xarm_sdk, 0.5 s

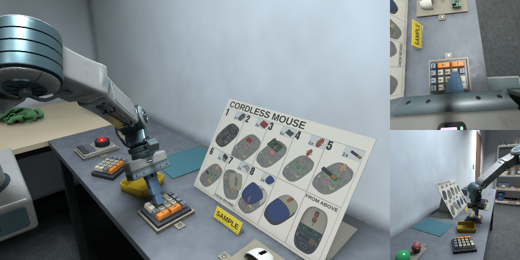R 439 -245 54, 2 -47 -88, -100 -4 -1, 0. Camera 138 -791 505, 57 73 -38, 79 -62 -1
arm.set_servo_cartesian([438.9, -245.1, 53.6, -179.7, -28.2, -88.1])
arm.set_gripper_position(0)

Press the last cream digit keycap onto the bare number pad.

arm.set_servo_cartesian([438.7, -245.0, 39.6, -180.2, -28.1, -87.8])
arm.set_gripper_position(2)
